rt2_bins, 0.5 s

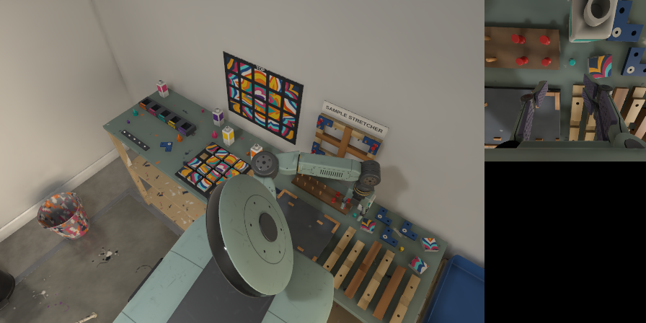R 657 -158 81, -1 1 -100, -11 -99 0, 62. Base. Camera -84 -145 1162, 52 36 -77, 53 -85 -4

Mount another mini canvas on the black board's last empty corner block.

0 136 72 112 127 127 159 123 128 128 128
